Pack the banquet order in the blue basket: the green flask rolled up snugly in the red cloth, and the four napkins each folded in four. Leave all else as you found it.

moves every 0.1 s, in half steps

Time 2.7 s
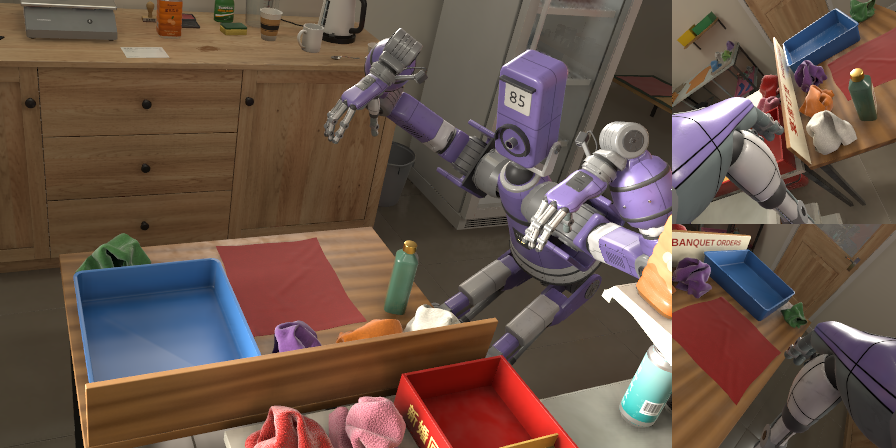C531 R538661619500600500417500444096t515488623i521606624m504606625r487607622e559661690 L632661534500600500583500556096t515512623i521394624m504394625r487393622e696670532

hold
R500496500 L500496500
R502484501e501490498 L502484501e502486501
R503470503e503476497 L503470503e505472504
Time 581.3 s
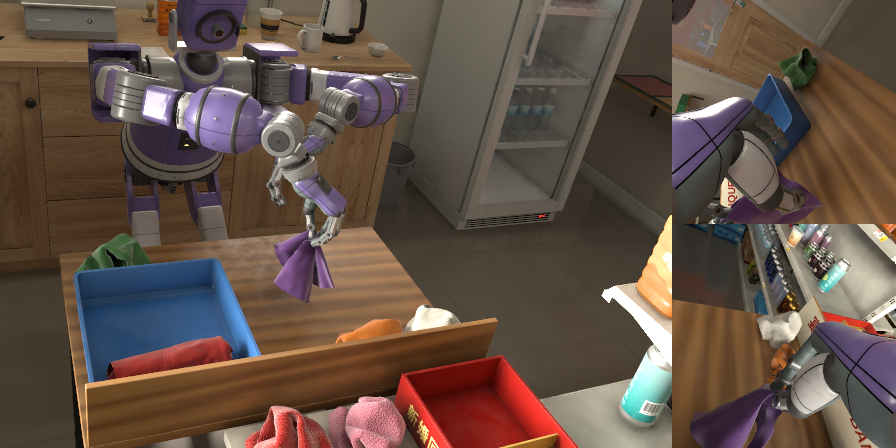C531 R521680537494600502596507473000t515537625i522550626m504550627r488547622e428631560 L507684575517590460593500538052t515487624i521419625m504420625r487420622e565648661

R503496497500528503500 L500498500491500498500
R501498498503526503500e511478512 L500500500491500498500
R503498500503526503500 L501500498493500496500
R501498498500526503500 L500500497491500495500
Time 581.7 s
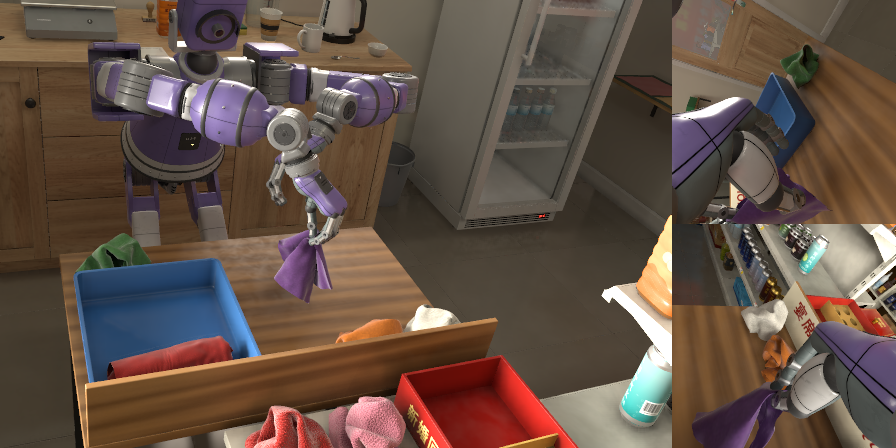C531 R521680536493600505589509455000t515537625i522550626m504550627r488547622e430627562 L508683575518587455593500538052t515487624i521419625m504420625r487420622e565648662

R501498498500526503500 L500498497490500496500
R501498498500526503500 L501500496491500498500
R501498498502528501500 L502500494491500498500
R501498498502528501500 L502500491491500495500
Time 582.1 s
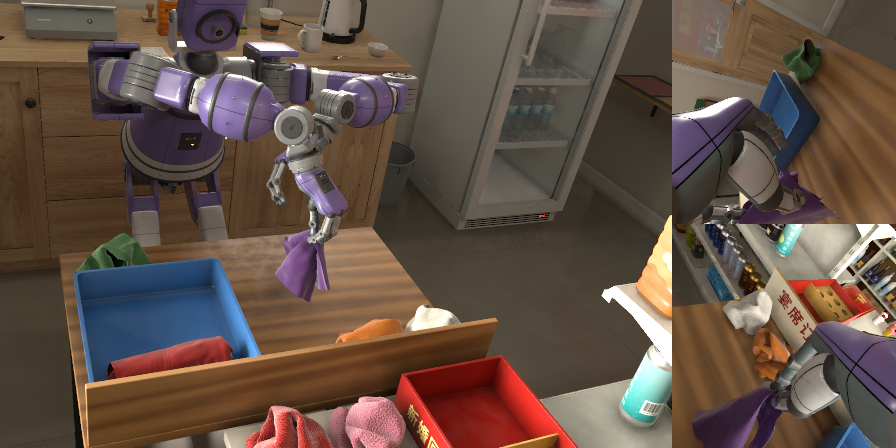C531 R522679536492599507579510439000t515537625i522550626m504550627r488547622e433624564 L508683573520583449593500538052t515487624i521419625m504420625r487420622e565649664

R501500498502526504500 L502500491491500495500
R501498498502526504500e516502509 L502500491490500496500
R501498498500528503500e513510503 L504500490490500496500
R500500500500528503500 L503500487493500496500
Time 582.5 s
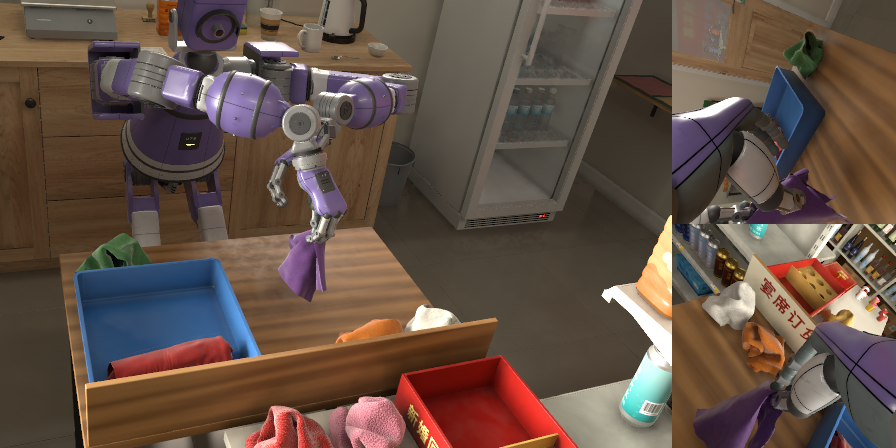C531 R522679536492599510565513425000t514537625i522550626m504550627r488547622e436625566 L509683571523579443593500538052t515487624i521419625m504420625r487420622e565649664

R500500500502526501500e514512502 L503502484493500496500
R500500500502516501500 L502502489494500498500
hold
hold
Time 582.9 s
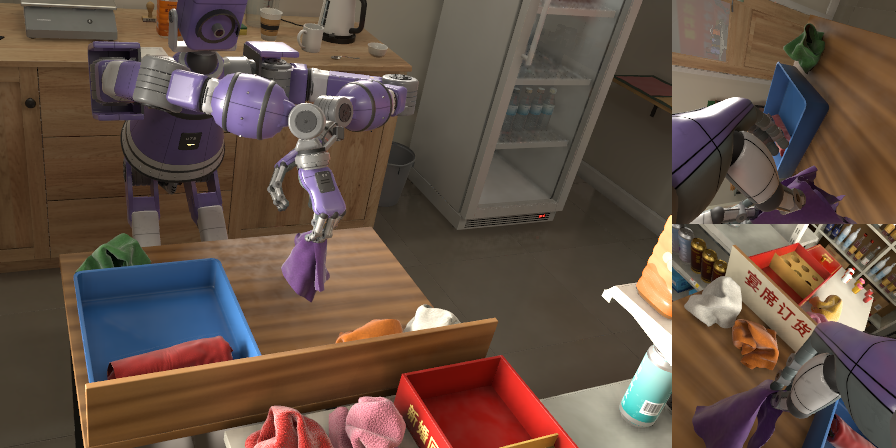C531 R522679536492599512555514418000t514537625i522550626m504550627r488547622e437626566 L509683569524577440593500538052t515487624i521419625m504420625r487420622e565650663

hold
hold
hold
hold
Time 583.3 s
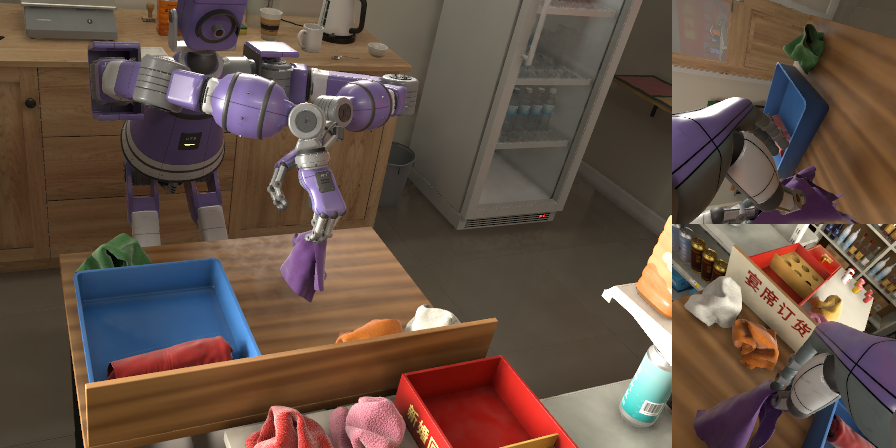C531 R522679536492599511556514418000t514537625i522550626m504550627r488547622e437626566 L509683569524577440593500538052t515487624i521419625m504420625r487420622e565650663

hold
hold
hold
hold
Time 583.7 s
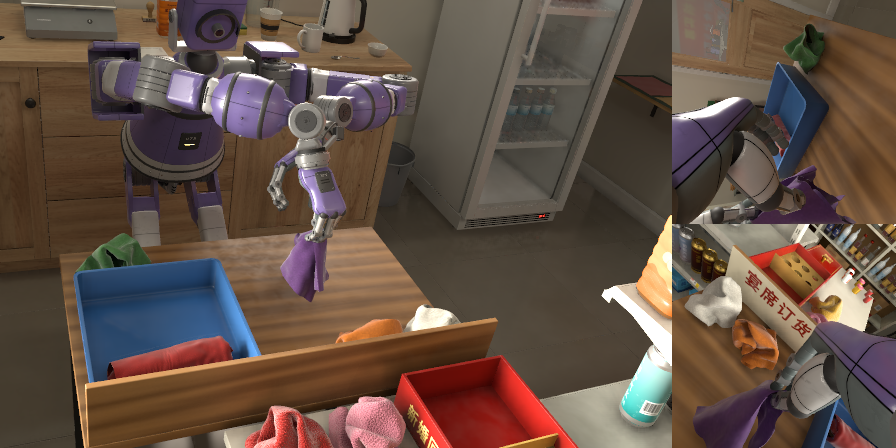C531 R522679536492599511556514418000t514537625i522550626m504550627r488547622e437626566 L509683569524577440593500538052t515487624i521419625m504420625r487420622e565650663

hold
hold
hold
hold
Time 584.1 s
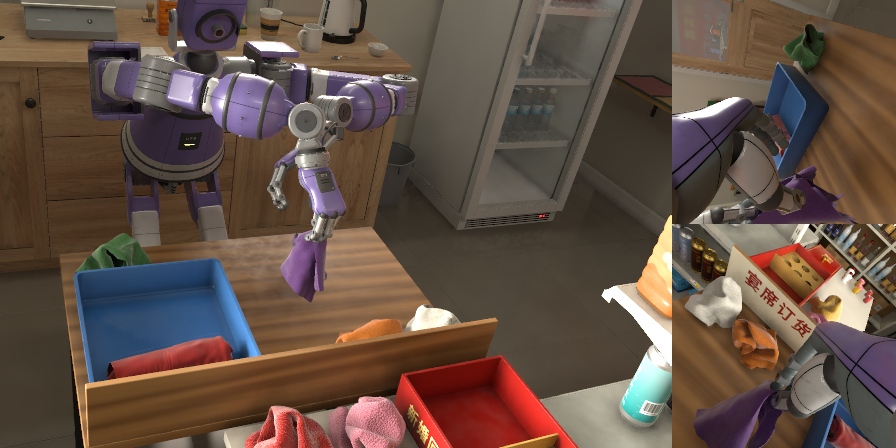C531 R522679536492599511556514418000t514537625i522550626m504550627r488547622e437626566 L509683569524577440593500538052t515487624i521419625m504420625r487420622e565650663

L496502486504496493500t500495500i500505500m500505500r500504500
L491504471509490484500
L487504463513486479500t500498500i500501500m500501500
L488504465513486479500t500494499i500503499m500501499
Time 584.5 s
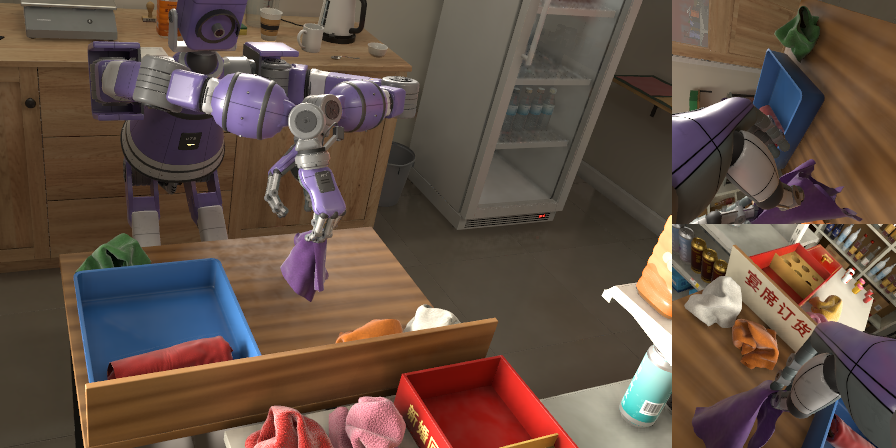C531 R522679536492599511556514418000t514537625i522550626m504550627r488547622e437626566 L508684564536577448589487544045t515483624i521423625m504423625r487423622e564647653

L491506468511486478500t500499500i500501500m500501500
R502500501 L494508471511486478500t500496500i500503500m500502500e475474425
L495508472510486479500t500501500i500500501m500501500e473470434
L497510473510486479500t500501500e470478434
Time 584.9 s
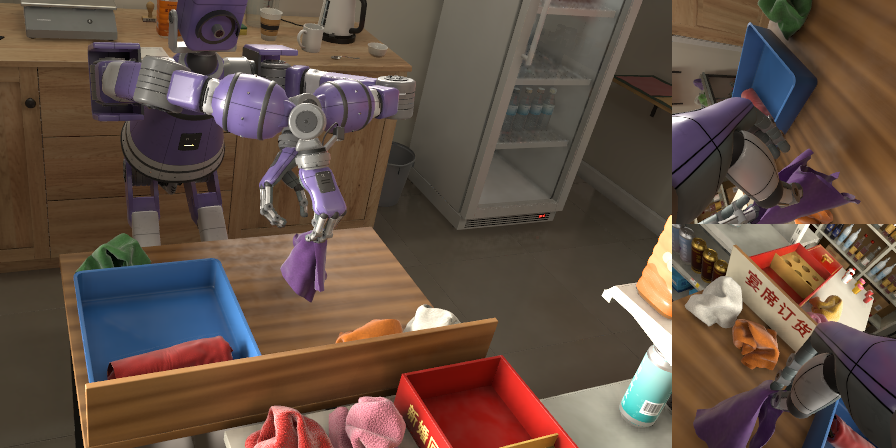C531 R522679536492599511556514418000t514537625i522550626m504550627r488547622e438626566 L507685558553574458581471550040t515480624i521425626m504425625r487423622e559642638

L501510477510486479500e470482443
L503510479510488482500e472486449
L506516481508492488500
L507510482
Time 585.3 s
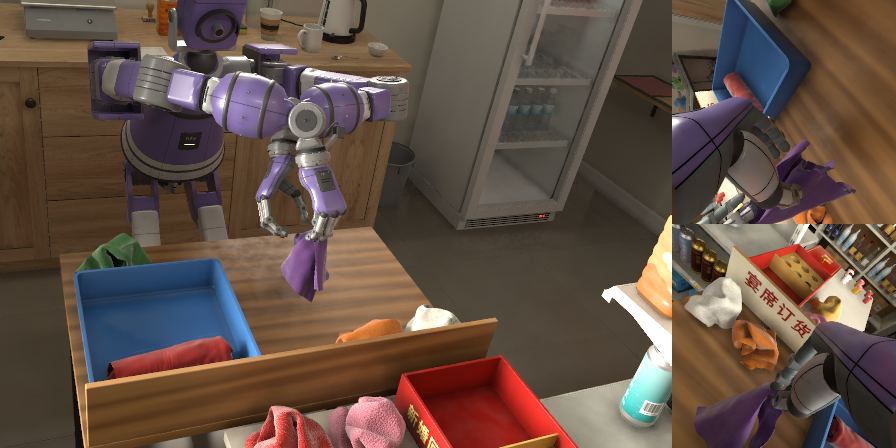C531 R522679536492599511556514418000t514537625i522550626m504550627r488547622e437626566 L508688554563570467574459554041t515481624i521425626m504425625r487423622e554640627

L512518486
L515518486
L518520489
L519520490
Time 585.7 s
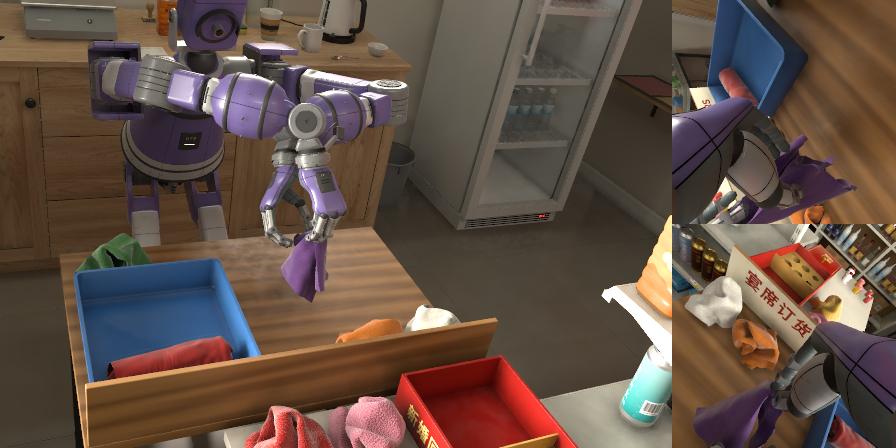C531 R522679536492599511556514418000t514537625i522550626m504550627r488547622e437626566 L511691551563570467574459554041t515481624i521425626m504425625r487423622e555642627

L519522493
L519522493
L522522496
L524522497
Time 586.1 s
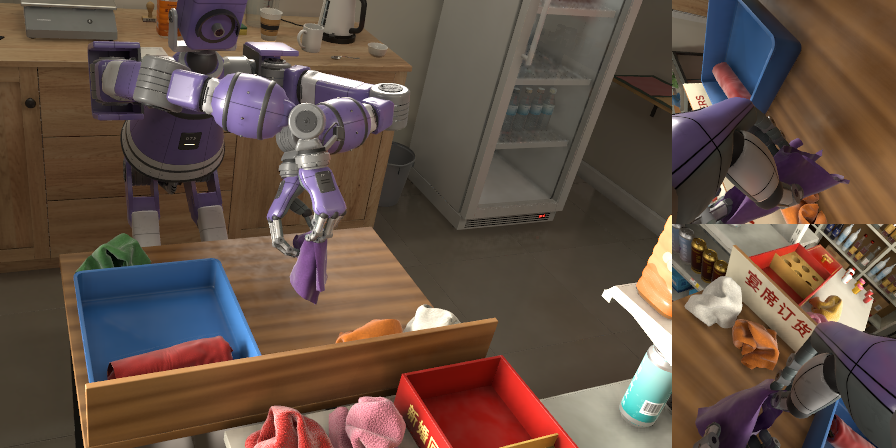C531 R522679536492599511556514418000t514537625i522550626m504550627r488547622e437626566 L516696550563570466574459554041t515481624i521425626m504425625r487423622e556645629

L517516499
hold
hold
hold
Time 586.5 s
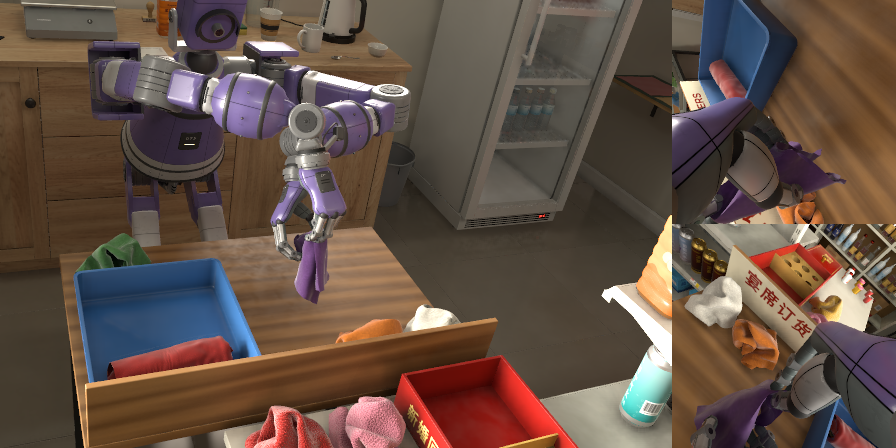C531 R522679536492599511556514418000t514537625i522550626m504550627r488547622e437626566 L517697550563570466574459554041t515481624i521425626m504425625r487423622e557646630

hold
hold
L500500500
hold
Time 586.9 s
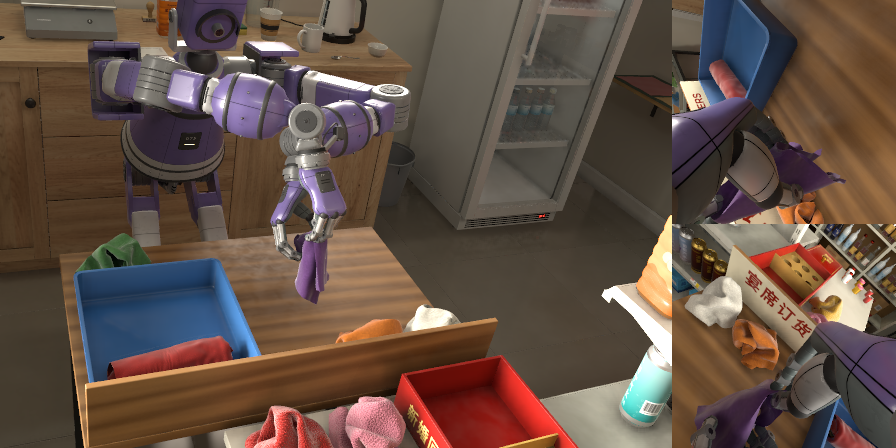C531 R522679536492599511556514418000t514537625i522550626m504550627r488547622e437626566 L517697550563570466574459554041t515481624i521425626m504425625r487423622e557646630

hold
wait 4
Lt500497500i500505499m500503500r500504500
Lt500495500i500507499m500504500r500506500
Lm500504500r500506500
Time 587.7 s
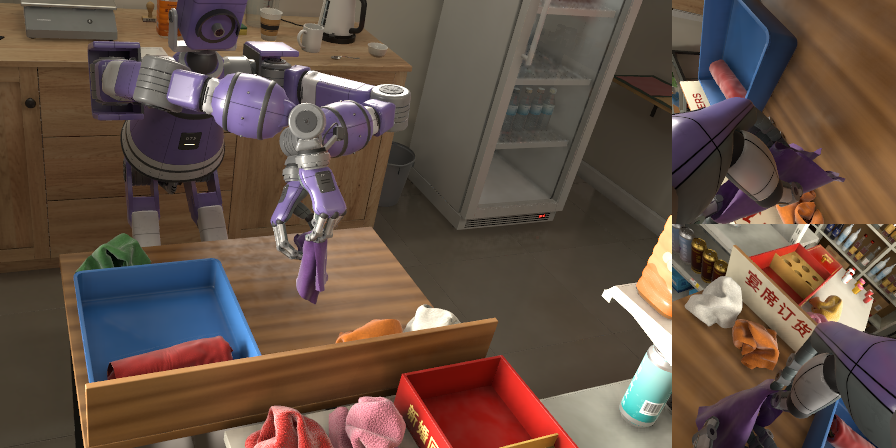C531 R522679536492599511556514418000t514537625i522550626m504550627r488547622e437626566 L517697550563570466574459554034t515478624i521430625m504428625r487428622e557646630

Lt500496500i500504500m500504500r500506500
Lt500496500i500503500m500504500r500506500
Lt500496500i500503500m500504500r500506500
Lt500496500i500504500m500504500r500506500
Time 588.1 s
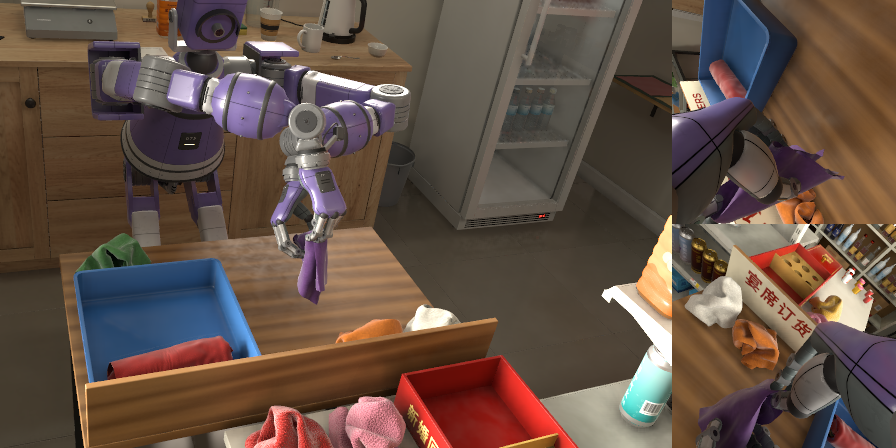C531 R522679536492599511556514418000t514537625i522550626m504550627r488547622e437626566 L517697550563570466574459554025t515474624i521434625m504433625r487435622e557646630

Lt500496500m500504500r500506500
Lt500496500i500504500m500504500r500506500
Lt500496500i500504500m500504500r500506500
Lt500496500m500504500r500506499
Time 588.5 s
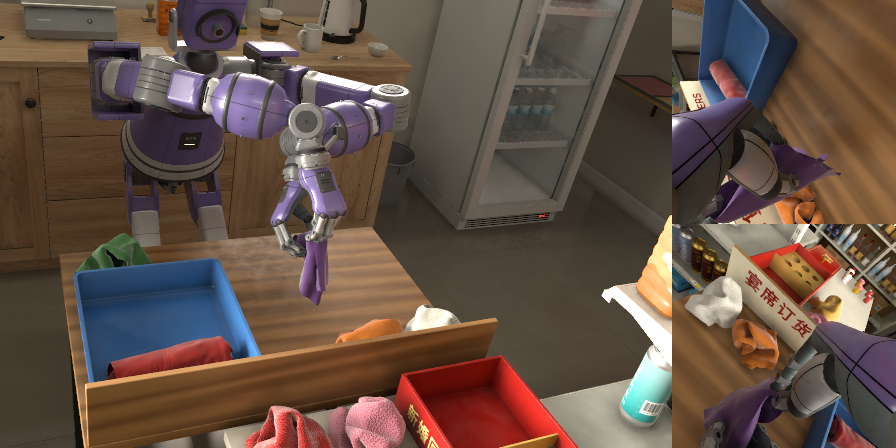C531 R522679536492599511556514418000t514537625i522550626m504550627r488547622e437626566 L517697550563570466574459554015t515469624i520439625m504438625r487443622e557646630

Lt500496500i501504500m500504500r500506499
Lt500495500i501504500m500505500r500506500
Lt500495500i500504500m500505500r500505500
Lt500495500i500504500m500505500r500505500
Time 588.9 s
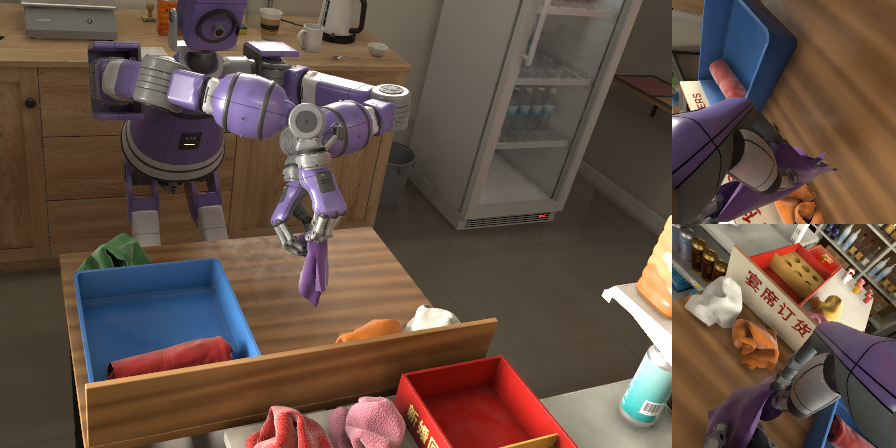C531 R522679536492599511556514418000t514537625i522550626m504550627r488547622e437626566 L517697550563570466574459554006t515464625i521443625m504444625r487450622e557646630

Lt500494500i500505500m500505500
Lt500494500i500505500m500505500
Lt500493500i500506500m500505500
Lt500491499i500507499m500506500
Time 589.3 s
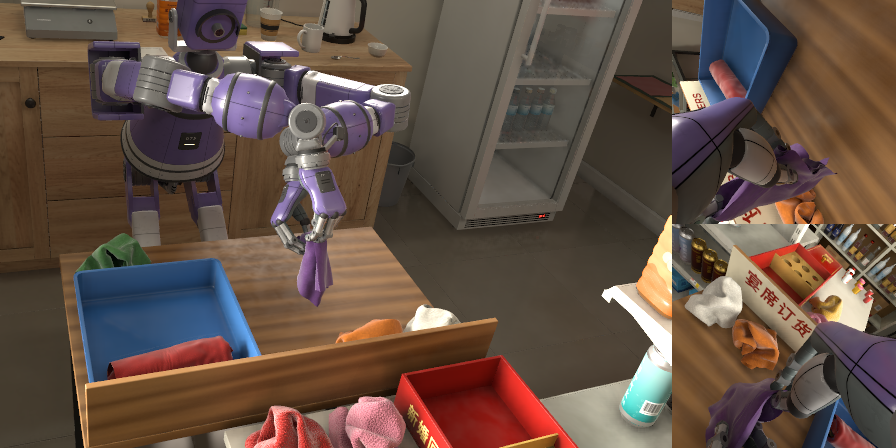C531 R522679536492599511556514418000t514537625i522550626m504550627r488547622e437626566 L517697550563570466574459554002t515463626i522445627m504447626r487452622e557646630

Lt500494498m500504499
Lt501486496i499509497m500505497
Lt501478493i498512496m501507496
Lt502473491i498514495m501508496
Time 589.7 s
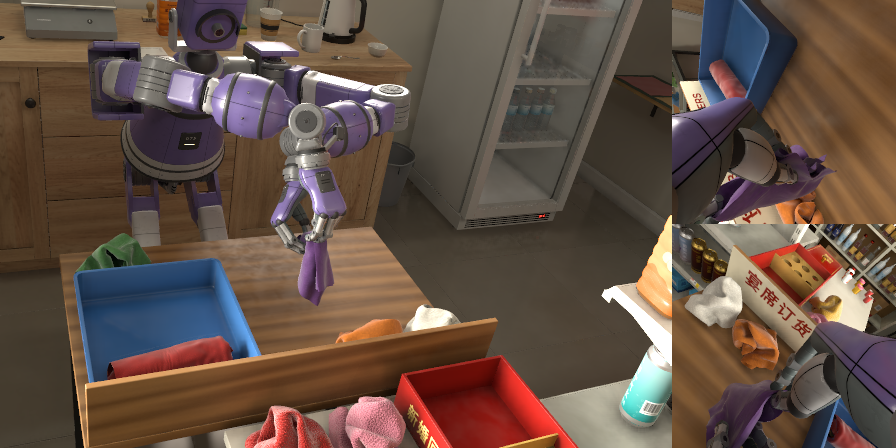C531 R522679536492599511556514418000t514537625i522550626m504550627r488547622e437626566 L517697550563570466574459554000t515463626i522447626m504449627r487452622e557646630

hold
Lm500508496
hold
hold
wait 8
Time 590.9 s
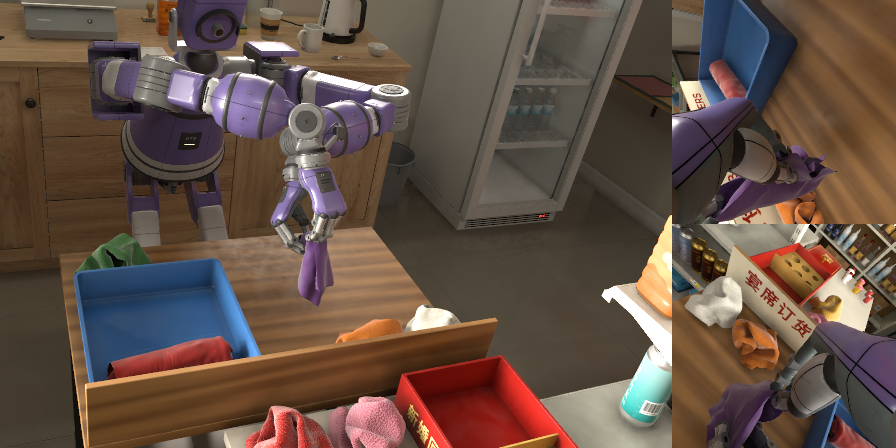C531 R522679536492599511556514418000t514537625i522550626m504550627r488547622e437626566 L517697550563570466574459554000t515463626i522448626m503449627r487452622e557646630

R500500500500496500500 L500498503493506508500
R500500500499490502500e495512493 L502498504488512516500
R502502501499486502500 L505498507484512521500
R500504503499486502500e495514490 L503498505483514522500
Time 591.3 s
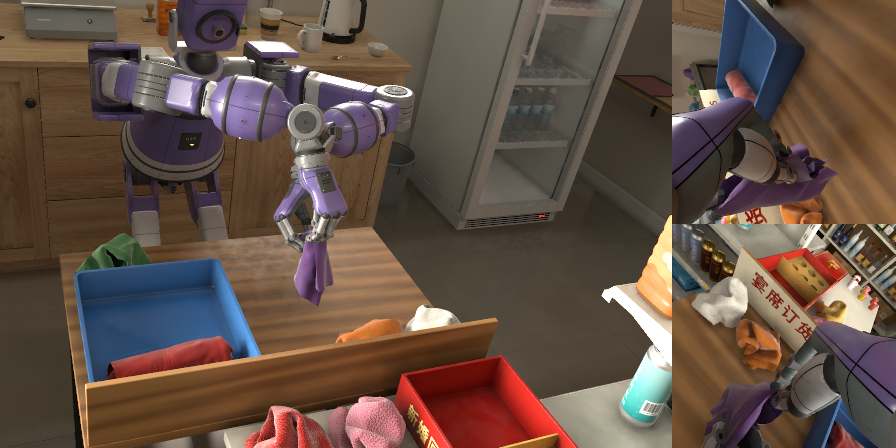C531 R522679536491599510561514422000t514537625i522550626m504550627r488547622e437628565 L517697551552573456581472551000t515463626i522448626m503449627r487452622e560649636

R500502500499488502500 L503498505483514522500
R499502502497488503500e498514493 L503498505483514522500
R500502500497486503500 L502496507484512521500
R502502501499484502500 L503496505489510519500
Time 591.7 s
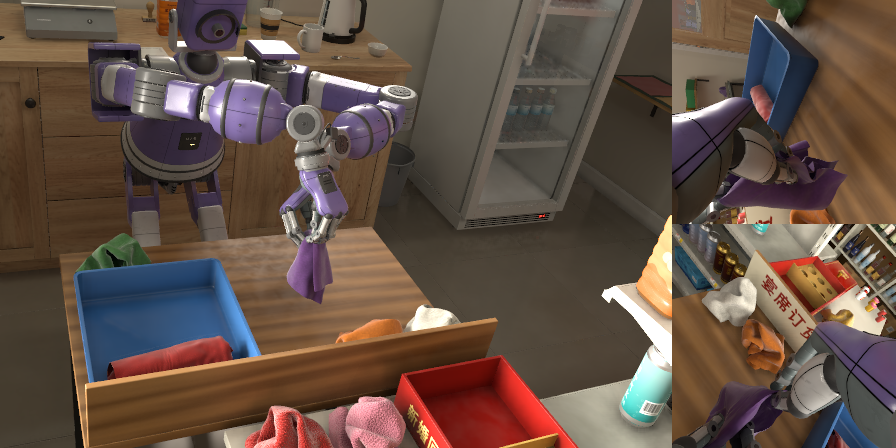C531 R522680536488599507568513428000t514537625i522550626m504550627r488547622e436630564 L517696551536574444589491545000t515463626i522448626m503449627r487452622e563652647

R500500500498478499500 L500496503495508515500
R499502502500474497500 L500498503501504508500
R499504502498472496500 L497496503503504505500
R499502502498470496500 L497496503505502507500
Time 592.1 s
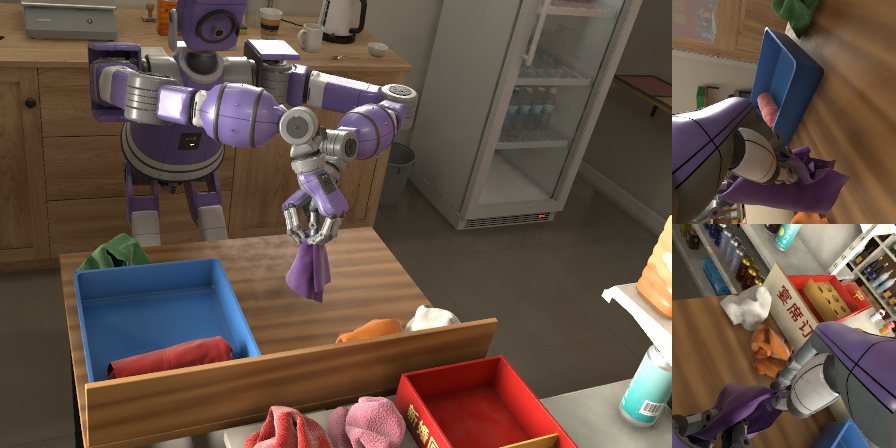C531 R522680536489599504580511442000t515537625i522550626m504550627r488547622e434632562 L517696552529577443591497542000t515463626i522448626m503449627r487452622e564653650

R500502503498470496500 L499496504505502507500
R499502502498470496500 L499496504506502505500e500490500
R500502503498470496500 L500494503506504505500e500490500
R499502502497470497500 L497494503506504505500
